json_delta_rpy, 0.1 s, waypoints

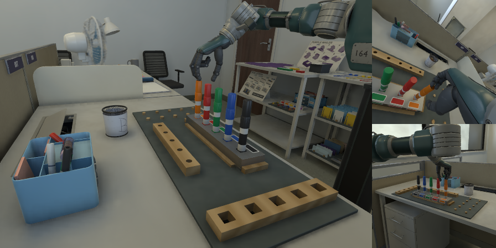R 481 -262 185, 8 0 -100, 97 -24 8, 35, tips 15 22 125, 23 71 126, 6 72 125, -10 40 66, -21 39 59. Base. Camera 840 393 304, -38 -85 -36, -92 40 3

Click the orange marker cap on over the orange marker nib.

{"arm": {"position": {"x": -4.3, "y": -0.3, "z": -11.0}, "rotation": {"roll": 0.3, "pitch": 4.7, "yaw": -0.3}, "grip": 0.44, "thumb": {"thumb_x": 0.1, "thumb_y": -0.4, "thumb_z": -0.3}, "index": {"index_x": 0.5, "index_y": 7.2, "index_z": 1.7}, "middle": {"middle_x": 0.0, "middle_y": 5.9, "middle_z": 3.0}, "ring": {"ring_x": -0.1, "ring_y": 0.1, "ring_z": -0.6}, "little": {"little_x": 0.2, "little_y": 0.4, "little_z": -0.1}}, "base": {"forward": -0.3, "left": -0.3, "turn_left": 0.0}}
